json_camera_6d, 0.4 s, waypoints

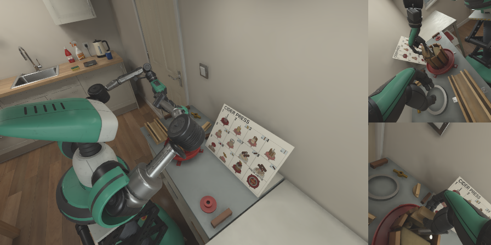R -13 -7 980, 11 76 64, 84 -41 34, 18, tips 15 30 124, 24 63 125, 7 63 125, -10 42 56, -22 42 51. L -161 -147 1126, 11 76 64, -66 -43 62, 17, tips 15 -31 124, 23 -63 125, 6 -63 125, -10 -40 66, -21 -39 59. Base. Camera 831, -11 -76 -64
{"right": {"position": [-0.013, -0.007, 0.980], "rotation": [-0.524, -0.503, 0.687, 0.844, -0.415, 0.340], "gripper": 0.018, "thumb": [0.015, 0.030, 0.124], "index": [0.024, 0.063, 0.125], "middle": [0.007, 0.063, 0.125], "ring": [-0.010, 0.042, 0.056], "little": [-0.022, 0.042, 0.051]}, "left": {"position": [-0.161, -0.147, 1.126], "rotation": [-0.747, 0.487, -0.453, -0.656, -0.432, 0.619], "gripper": 0.017, "thumb": [0.015, -0.031, 0.124], "index": [0.023, -0.063, 0.125], "middle": [0.006, -0.063, 0.125], "ring": [-0.010, -0.040, 0.066], "little": [-0.021, -0.039, 0.059]}, "base": [0.000, 0.000, 0.000]}

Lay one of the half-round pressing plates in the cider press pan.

{"right": {"position": [-0.013, -0.005, 0.982], "rotation": [-0.520, -0.506, 0.688, 0.847, -0.411, 0.338], "gripper": 0.004, "thumb": [0.017, 0.052, 0.116], "index": [0.022, 0.050, 0.121], "middle": [0.006, 0.051, 0.120], "ring": [-0.010, 0.042, 0.056], "little": [-0.022, 0.042, 0.051]}, "left": {"position": [-0.161, -0.147, 1.127], "rotation": [-0.747, 0.487, -0.453, -0.656, -0.431, 0.619], "gripper": 0.017, "thumb": [0.014, -0.030, 0.124], "index": [0.023, -0.062, 0.125], "middle": [0.006, -0.063, 0.125], "ring": [-0.010, -0.040, 0.066], "little": [-0.022, -0.039, 0.059]}, "base": [0.000, 0.000, 0.000]}
